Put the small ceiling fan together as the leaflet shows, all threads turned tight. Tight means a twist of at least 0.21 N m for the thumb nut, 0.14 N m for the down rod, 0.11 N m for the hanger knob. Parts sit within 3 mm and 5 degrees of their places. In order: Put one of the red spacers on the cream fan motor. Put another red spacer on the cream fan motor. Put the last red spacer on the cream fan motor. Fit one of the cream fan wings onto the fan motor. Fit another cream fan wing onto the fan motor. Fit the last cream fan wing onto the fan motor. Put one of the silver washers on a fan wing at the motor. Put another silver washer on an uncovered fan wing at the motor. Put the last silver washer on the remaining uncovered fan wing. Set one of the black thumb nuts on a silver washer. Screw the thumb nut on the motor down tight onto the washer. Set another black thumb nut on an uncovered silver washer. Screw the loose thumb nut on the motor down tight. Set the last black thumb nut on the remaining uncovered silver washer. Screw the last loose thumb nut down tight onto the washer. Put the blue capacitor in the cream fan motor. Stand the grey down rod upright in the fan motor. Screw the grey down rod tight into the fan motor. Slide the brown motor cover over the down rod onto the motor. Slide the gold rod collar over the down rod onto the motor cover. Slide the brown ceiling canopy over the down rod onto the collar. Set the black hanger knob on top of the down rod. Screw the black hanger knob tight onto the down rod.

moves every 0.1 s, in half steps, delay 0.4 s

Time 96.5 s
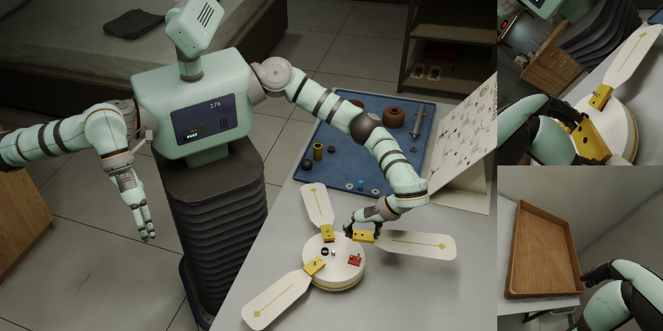C543 R428680407500600500538500408080t513490603i518589604m503590605e350660445 L549755444498600497596501473049t512493604i518431605m503430606e556715504

hold
hold
hold
L500496502500500498500
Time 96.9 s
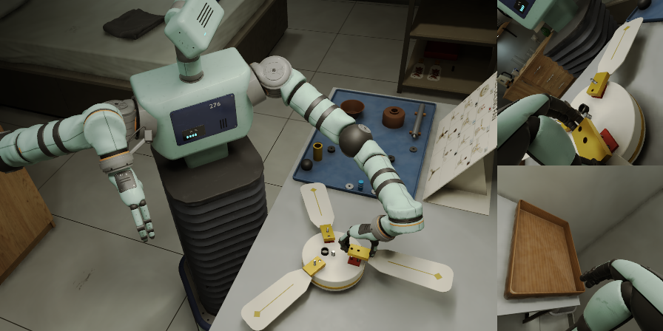C543 R428680407500600500538500408080t513490603i518589604m503590605e350660445 L547759438498600497592500460049t512492604i518431605m503430606e551714498

L501496504497500497500
L503496505495498497500
L505498505
L503498505498500499500
L501498504
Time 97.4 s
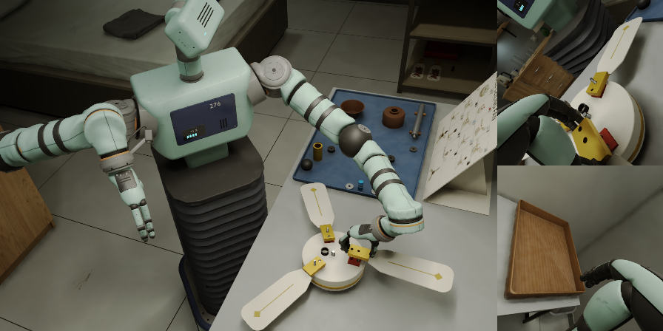C543 R428680407500600500538500408080t513490603i518589604m503590605e350660445 L547759438499600497592499460049t512492604i518431605m503430606e551714498

hold
L499498502
L497498503
L497500503
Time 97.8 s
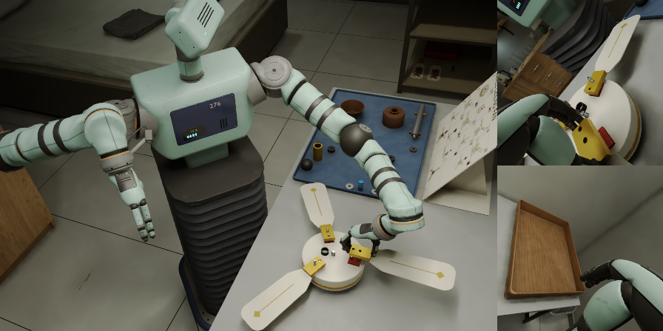C543 R428680407500600500538500408080t513490603i518589604m503590605e350660445 L548759439500600494592497461049t512492604i518431605m503430606e552715500

L497500503
L497500503
L497500503
L499502502
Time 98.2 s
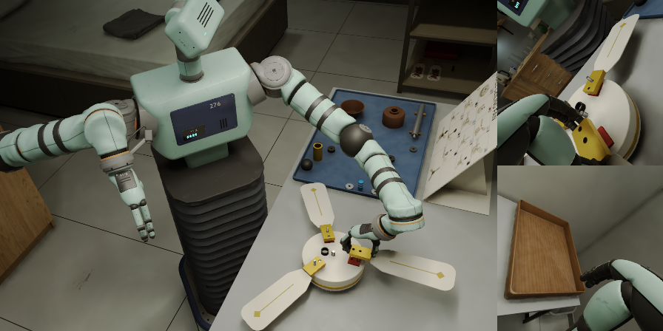C543 R428680407500600500538500408080t513490603i518589604m503590605e350660445 L548759439501600494592497461049t512492604i518431605m503430606e552715500

L499504502
L500506502
L500508502
hold
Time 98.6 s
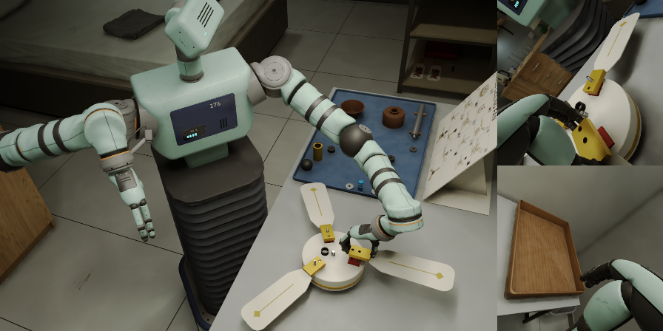C543 R428680407500600500538500408080t513490603i518589604m503590605e350660445 L548760439500600494592497461049t512493604i518431605m503431605e552715499

L500508502
hold
hold
L500504502
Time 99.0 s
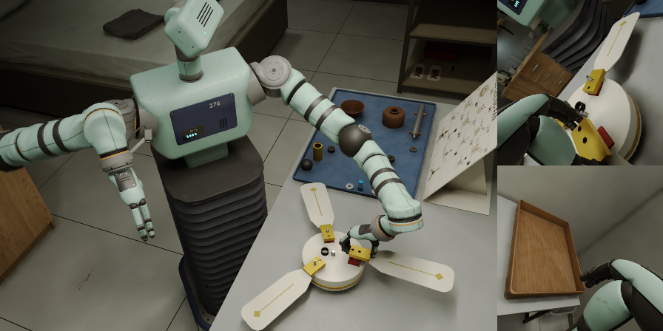C543 R428680407500600500538500408080t513490603i518589604m503590605e350660444 L548760439500600494592497461049t512493604i518432605m503431605e551716499

L500500502
L500496502
L499492502t503471495m500510498
L499488502
L495486503
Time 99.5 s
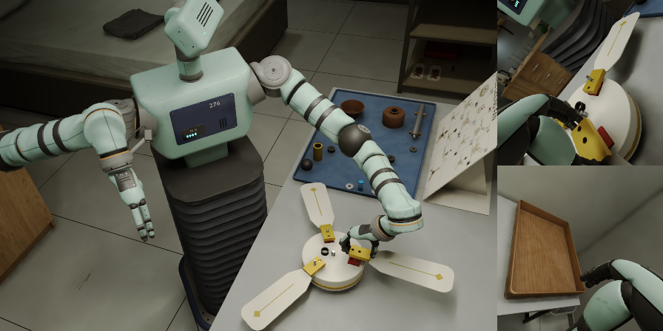C543 R428680407500600500538500408080t513490603i518589604m503590605e350660444 L548760439500600494592498461049t512493604i518431605m503431605e551715499

L486488501
L479490499
L475492498
L475496498
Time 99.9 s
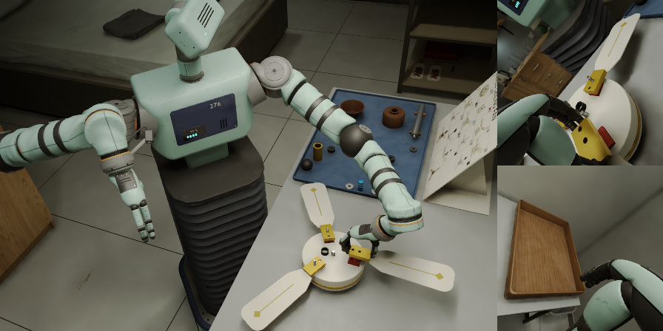C543 R428680407500600500538500408080t513490603i518589604m503590605e350660445 L548759439500600495592497461049t512493604i518431605m503431605e552715500

L485498499
L494496501
hold
hold
